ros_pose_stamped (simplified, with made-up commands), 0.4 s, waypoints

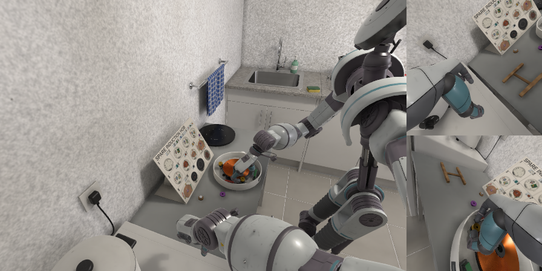R 451 21 827, 2 -3 -100, 77 64 -1, 14, tips 25 34 133, 26 83 135, 9 54 90. L 521 500 955, 1 0 -100, -95 31 -1, 50, tips 21 -10 153, 21 -106 155, 8 -54 93. Base. Camera 301 879 1702, 32 -76 -56, -93 -37 -4
right_pose: {position: {x: 0.4511, y: 0.0208, z: 0.8268}, orientation: {x: 0.422, y: 0.906, z: -0.011, w: 0.015}}
right_gripper: {position: 0.0139}
right_thumb: {thumb_x: 0.0246, thumb_y: 0.0340, thumb_z: 0.1329}
right_index: {index_x: 0.0256, index_y: 0.0826, index_z: 0.1353}
right_middle: {middle_x: 0.0090, middle_y: 0.0541, middle_z: 0.0896}
left_pose: {position: {x: 0.5214, y: 0.5004, z: 0.9554}, orientation: {x: -0.589, y: 0.808, z: -0.002, w: 0.003}}
left_gripper: {position: 0.0496}
left_thumb: {thumb_x: 0.0212, thumb_y: -0.0101, thumb_z: 0.1530}
left_index: {index_x: 0.0210, index_y: -0.1059, index_z: 0.1545}
left_middle: {middle_x: 0.0084, middle_y: -0.0544, middle_z: 0.0926}
base: {forward: 0.0000, left: 0.0000, turn_left: 0.000}

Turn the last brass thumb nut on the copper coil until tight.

right_pose: {position: {x: 0.4529, y: 0.0220, z: 0.8263}, orientation: {x: 0.024, y: 1.000, z: -0.005, w: 0.005}}
right_thumb: {thumb_x: 0.0245, thumb_y: 0.0340, thumb_z: 0.1328}
right_middle: {middle_x: 0.0090, middle_y: 0.0547, middle_z: 0.0921}
left_pose: {position: {x: 0.5216, y: 0.5005, z: 0.9548}, orientation: {x: -0.589, y: 0.808, z: -0.002, w: 0.003}}
left_gripper: {position: 0.0494}
left_thumb: {thumb_x: 0.0212, thumb_y: -0.0104, thumb_z: 0.1530}
left_index: {index_x: 0.0210, index_y: -0.1061, index_z: 0.1545}
left_middle: {middle_x: 0.0084, middle_y: -0.0540, middle_z: 0.0918}
base: {forward: 0.0001, left: -0.0002, turn_left: 0.000}
